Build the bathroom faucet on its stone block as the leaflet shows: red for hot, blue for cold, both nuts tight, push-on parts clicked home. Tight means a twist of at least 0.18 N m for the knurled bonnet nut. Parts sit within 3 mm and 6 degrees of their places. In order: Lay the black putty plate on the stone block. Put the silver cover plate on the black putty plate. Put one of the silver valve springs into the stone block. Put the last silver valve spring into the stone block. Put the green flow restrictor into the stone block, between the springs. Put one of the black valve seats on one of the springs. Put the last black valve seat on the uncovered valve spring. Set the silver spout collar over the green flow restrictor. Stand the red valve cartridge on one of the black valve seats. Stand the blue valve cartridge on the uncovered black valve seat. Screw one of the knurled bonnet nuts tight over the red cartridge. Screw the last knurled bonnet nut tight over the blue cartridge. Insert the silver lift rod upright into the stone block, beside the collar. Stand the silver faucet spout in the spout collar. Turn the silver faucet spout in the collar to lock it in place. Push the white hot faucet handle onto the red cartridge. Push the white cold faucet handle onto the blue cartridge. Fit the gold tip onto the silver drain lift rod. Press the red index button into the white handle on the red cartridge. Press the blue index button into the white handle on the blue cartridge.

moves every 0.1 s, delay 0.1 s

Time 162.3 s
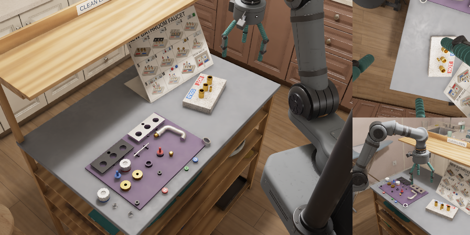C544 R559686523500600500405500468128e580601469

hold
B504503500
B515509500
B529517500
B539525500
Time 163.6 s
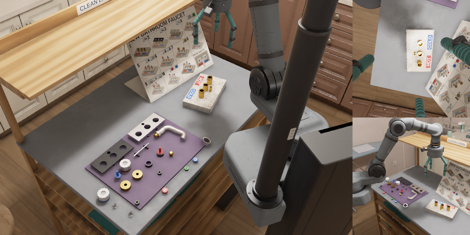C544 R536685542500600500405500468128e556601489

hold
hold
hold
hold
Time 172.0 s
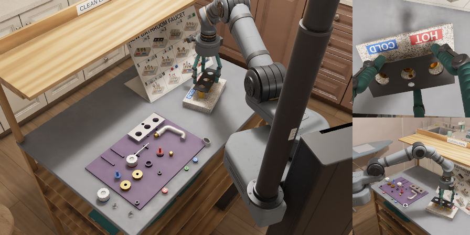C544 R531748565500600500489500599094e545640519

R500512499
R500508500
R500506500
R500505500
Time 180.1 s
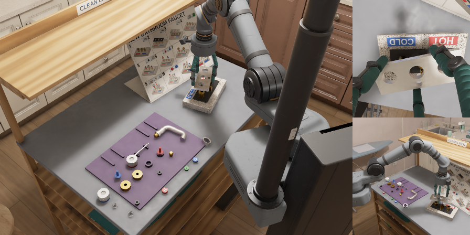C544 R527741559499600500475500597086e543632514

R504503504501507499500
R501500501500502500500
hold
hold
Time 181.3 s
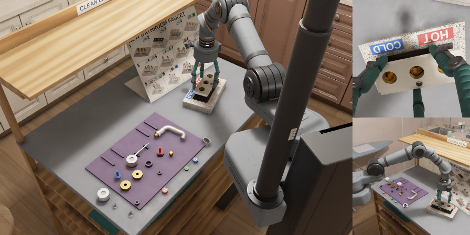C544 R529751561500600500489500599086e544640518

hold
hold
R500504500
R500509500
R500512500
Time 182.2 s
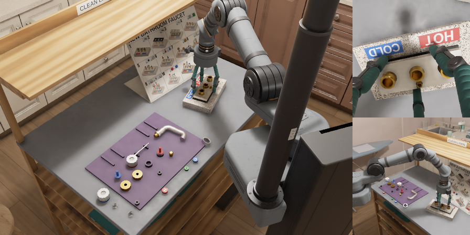C544 R529757561500600500489500599086e543644519

hold
hold
hold
R500501500500500500510
hold
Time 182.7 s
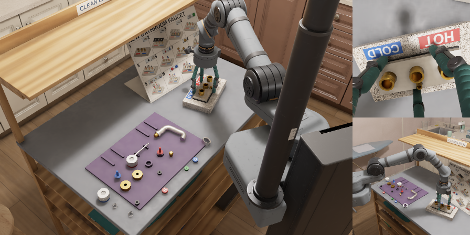C544 R529757561500600501489499599086e543644519

hold
hold
R500498500
R500491499
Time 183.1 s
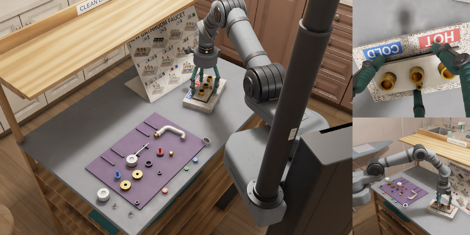C544 R529757561500600501489499599096e543644519

R499482497
R495473488500497500500
R489469475499494500500
R481475458499491499500
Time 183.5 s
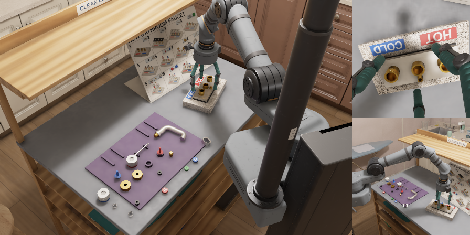C544 R528749558499600501486499599096e542633514

R475485445500489499460
R472493438500488500460
R472496437499488500460
R473497437499488499460
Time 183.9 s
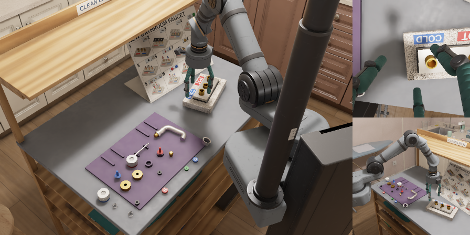C544 R517742534499600501470498595084e532620499

R473498438499489499460
R472500437499489499460
R472501438499488500466
R473502438499488500500
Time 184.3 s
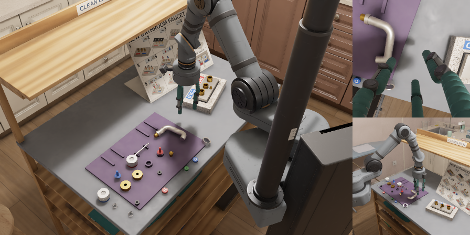C544 R505742507500600501454499589049e520615484

R473502438499488500500
R472503438499488500500
R472503438499488500500
R473504438499488499500
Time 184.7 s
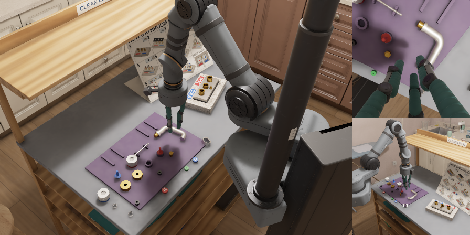C544 R493743481500600501439499579028e507613466

R473505439499488500500
R473506438499488500500
R473507439499488500500
R472508439500488500500
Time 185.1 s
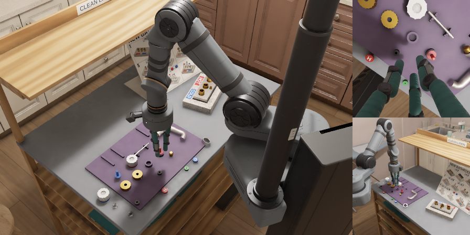C544 R481745454500600500425500567028e496615445

R473509439500489500500
R473510438499488501500
R473513440499488501500
R476515446499489500500
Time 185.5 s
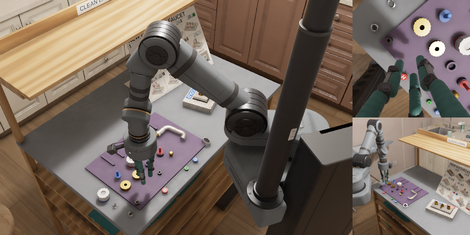C544 R470750427500600500415500552028e487621423

R480517454499491500500
R486517470499493501500
R492515484500496501500
R497508495499498501500
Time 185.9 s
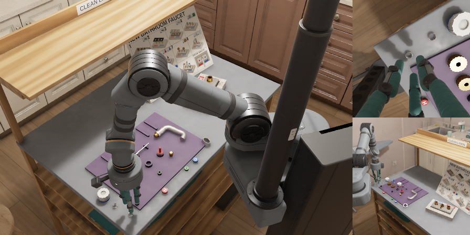C544 R462756411501600500409501542028e483627413

R499502499
R500500501
hold
R500501501500500500495
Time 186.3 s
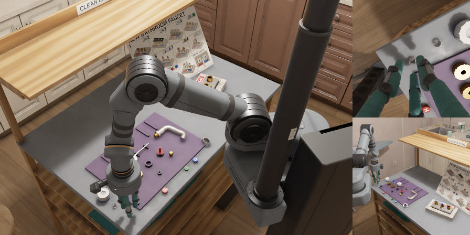C544 R461758409500600500408500540028e482629412

R500505501
R500509502
R500513502
R499515501
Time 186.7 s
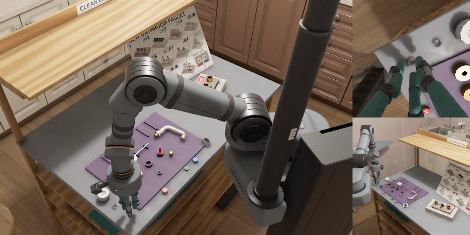C544 R462760410500600500408500540023e481631412

R500513501
R500509500501500500477
R500505500
hold
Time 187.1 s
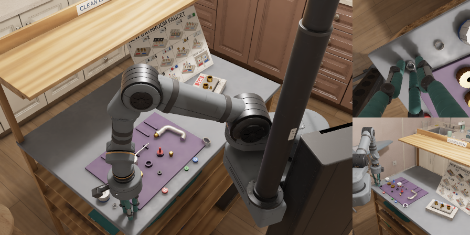C544 R461766410500600500408500540022e479635412

hold
hold
hold
R500491500
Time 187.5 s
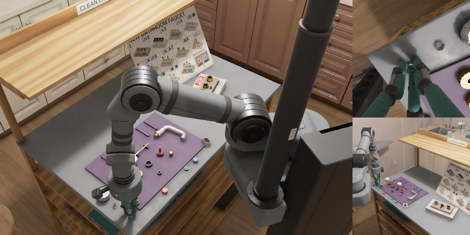C544 R461766410500600500408500540014e479636412

R501482503
R507473515
R514469529
R520471543499500500500
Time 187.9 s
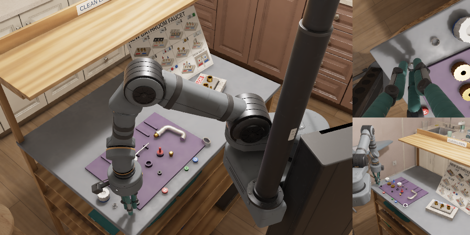C544 R462759412500600501408500540014e482629414

R525477553
R527482559
R527485560
R527488559
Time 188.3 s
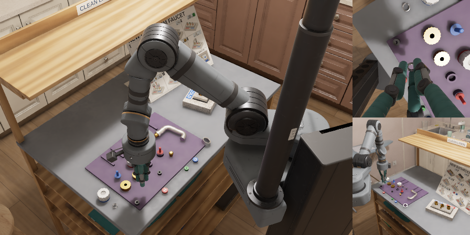C544 R474748437499600500408499540014e492616438

R528490559
R528491560
R528493561
R528494560
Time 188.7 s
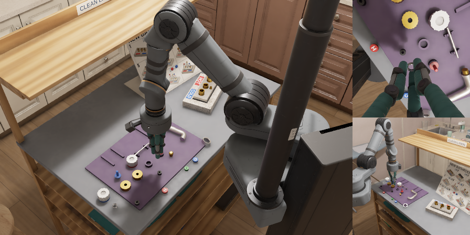C544 R484743460499600500408500540014e500613453

R528494560
R527494560
R527495560
R528496560
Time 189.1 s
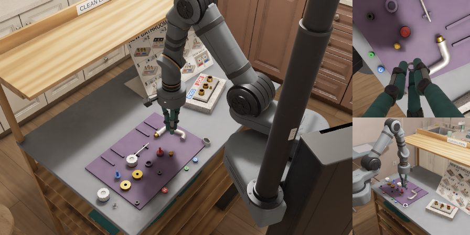C544 R498740489500600499408500540014e516612477

R528497561
R528498561
R528498560
R527498560
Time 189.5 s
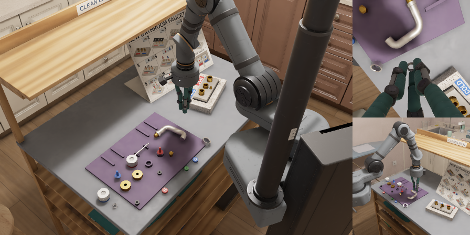C544 R510739515500600499408500540014e529615493

R527499561
R527500561
R527500560
R527501560
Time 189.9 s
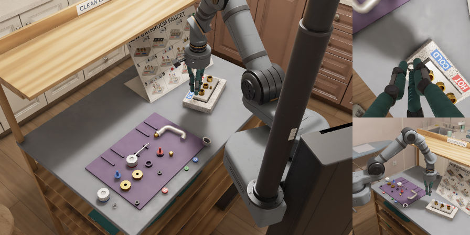C544 R521739538500600499408501540014e538621504

R527502560
R525503556
R521504548
R514505535
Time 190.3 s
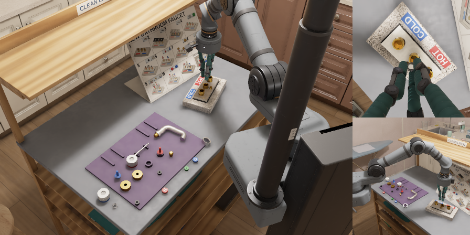C544 R533740563501600499409501540014e548634517

R508506522
R503503511
hold
hold
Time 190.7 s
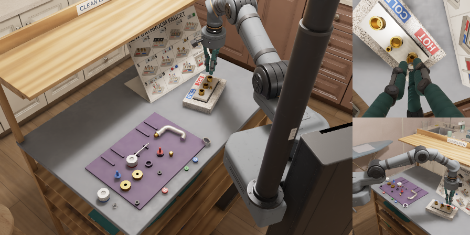C544 R538742574500600499408501540014e552643523

R499500500
R499501500
R500506500
R500512500
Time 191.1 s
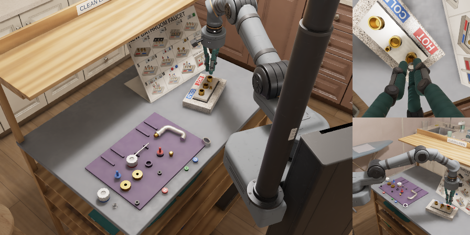C544 R537742574500600500408500540014e552644523

R500514500
R500514500
R500511500
R500507500
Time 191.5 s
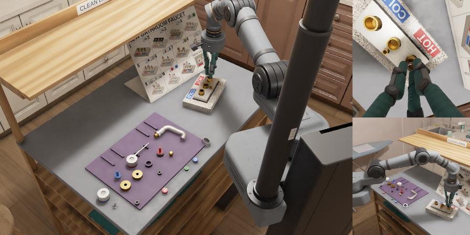C544 R537747574500600500409500540014e552647524

R500503501
hold
hold
hold
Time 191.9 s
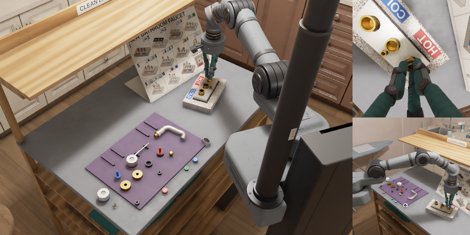C544 R537749574500600500408500540014e552648524

R500500500500500501510
R500500500500500501508
R500500500500500500500
hold
R499497498
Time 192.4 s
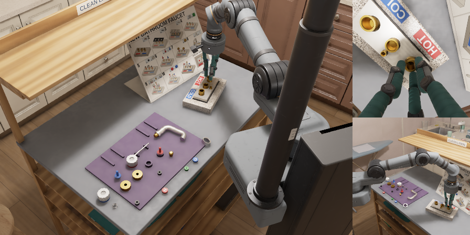C544 R537749574500600500409500540022e552648524

R498491495
R492487485
R483489470
R474492457500500500506
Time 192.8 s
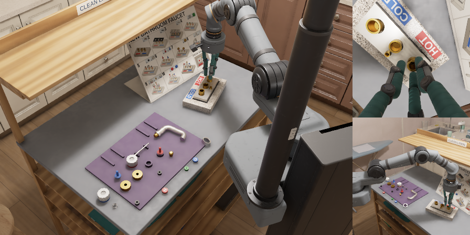C544 R536746571500600500409500540022e551643522

R470495449
R468497444
R469499442499500499500
R469500442
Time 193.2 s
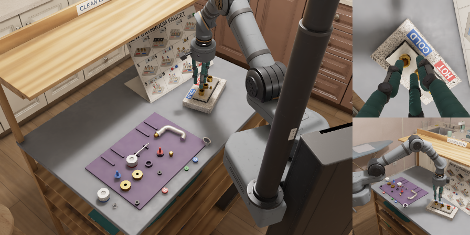C544 R523744551499600501408499540028e541628511

R468501443
R468501443
R468501443
R468501443
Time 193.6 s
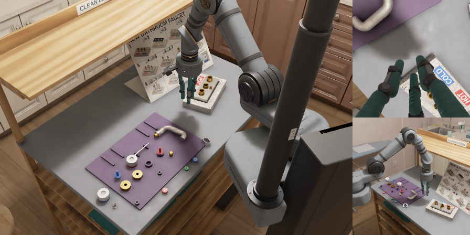C544 R509744526500600501409499540028e528621498

R468502443
R468503444
R468503444
R468503444
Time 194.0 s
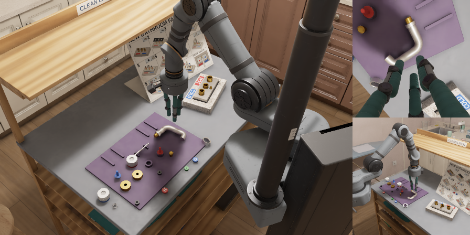C544 R494745498500600501408500540028e511617479

R468503444
R468504444
R468505444
R468505444
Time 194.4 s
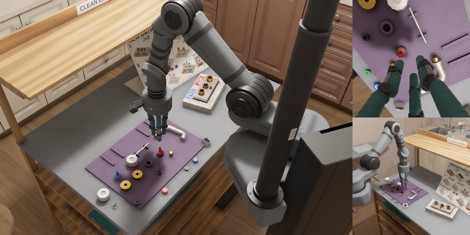C544 R481746477500600500409500540028e501618465

R468505444
R467506444
R468506444
R468507444
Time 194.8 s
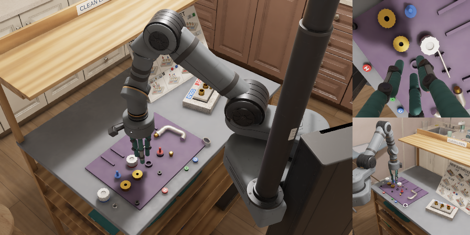C544 R466749449500600500408500540028e489622441

R468509445
R470510448
R473511454
R480511465
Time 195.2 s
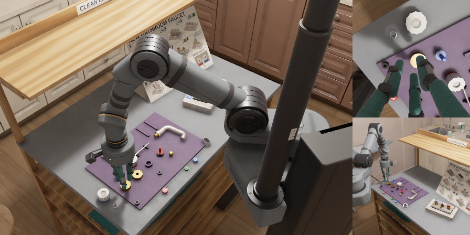C544 R452753426500600500409500540028e482629424

R487512478
R493509489
hold
hold
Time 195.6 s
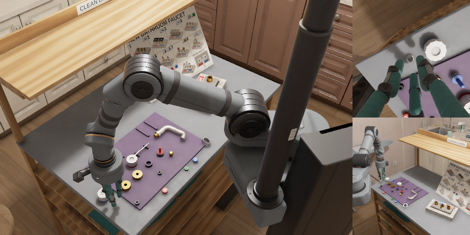C544 R447757418500600500409500540028e479633419

hold
hold
R500506500
R501512500
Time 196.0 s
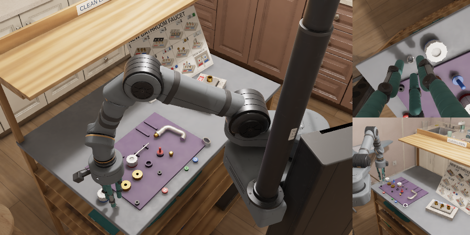C544 R447757418500600500408500540028e479634419

R501516500
R500517500
R500515500500500500500
R500510500500500500472
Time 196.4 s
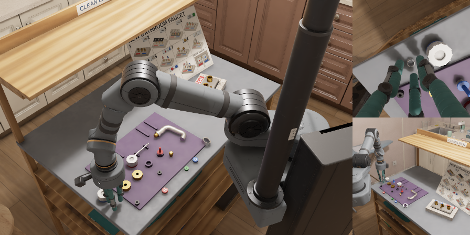C544 R448763418500600500408500540028e477638419

R500505500
R500502500
hold
hold
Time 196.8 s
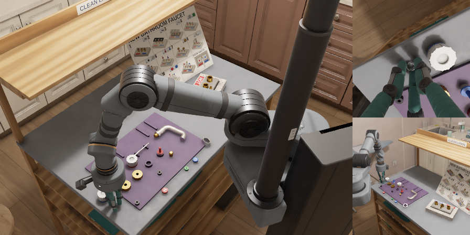C544 R448766418500600500408500540015e476641419

hold
R500491500
R501481502
R509471513
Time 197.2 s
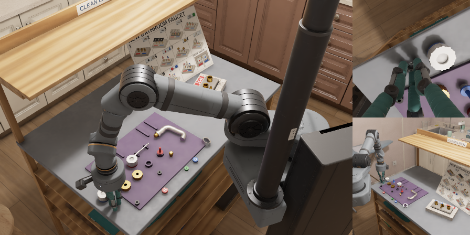C544 R448765418500600500408500540014e477639419

R517467527
R525469543
R530475552
R533481556
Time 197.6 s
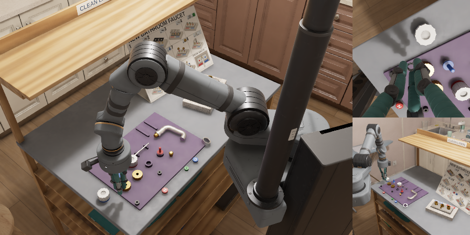C544 R454752428499600500408499540014e484626427

R534485557
R535488558
R535490558
R535491558e524491540
